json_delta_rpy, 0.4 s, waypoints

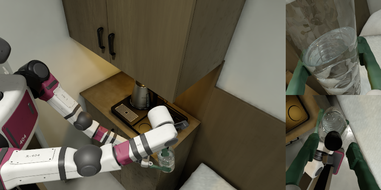R 620 -13 289, 19 18 -97, 3 -98 -18, 50. L 661 20 126, 99 -11 -4, -11 -97 -22, 75. Camera 501 -460 961, 4 74 -67, 100 -1 5

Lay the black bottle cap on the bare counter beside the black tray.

{"right": {"position": {"x": -10.6, "y": -8.2, "z": 27.9}, "rotation": {"roll": 0.0, "pitch": 0.1, "yaw": 0.0}}, "left": {"position": {"x": -1.1, "y": -0.1, "z": 1.7}, "rotation": {"roll": 0.1, "pitch": -0.1, "yaw": 0.0}, "grip": 0.71}}
